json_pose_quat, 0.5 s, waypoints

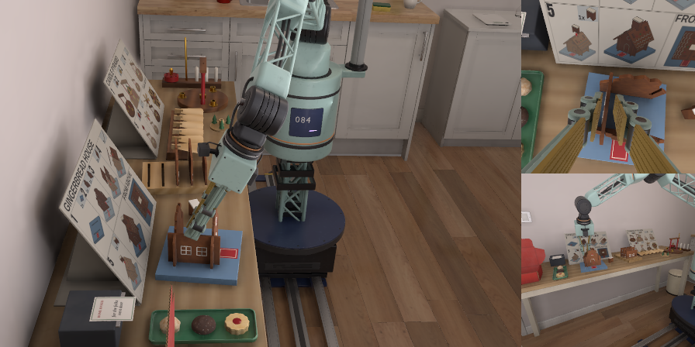R 989 -427 127, -6 -41 -91, -99 12 0, 21. Base. Camera 2137 -440 944, -86 12 -50, 10 99 6
{"arm": {"position": [0.989, -0.427, 0.127], "rotation": [0.161, 0.647, -0.732, 0.139], "gripper": 0.021}, "base": [0.000, 0.000, 0.000]}

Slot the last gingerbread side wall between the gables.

{"arm": {"position": [0.947, -0.398, 0.212], "rotation": [0.215, 0.793, -0.547, 0.162], "gripper": 0.058}}
